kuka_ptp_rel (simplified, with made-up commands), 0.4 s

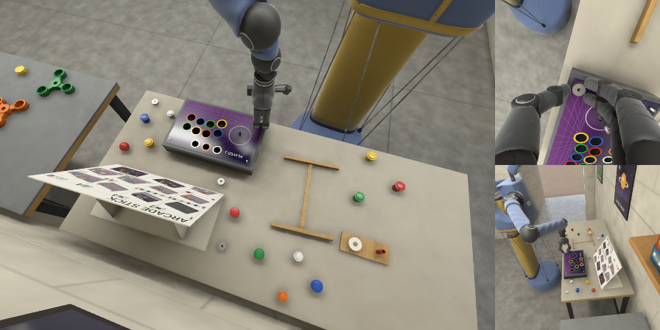R joints 88 61 -113 129 -72 -16 136, 512 -335 86, -1 0 -100, 94 34 -1, 23, tips 0 -24 177, 15 21 178, -15 22 178. Torso joints 826. Base. Camera 971 -183 765, -36 -17 -92, -40 92 -1

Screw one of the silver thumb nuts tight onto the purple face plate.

PTP_REL {A1 0.56, A2 -0.03, A3 -0.91, A4 -0.22, A5 0.66, A6 -0.13, A7 -40.79}
GRIP(27.7)
SET_torso({t1 1.3})
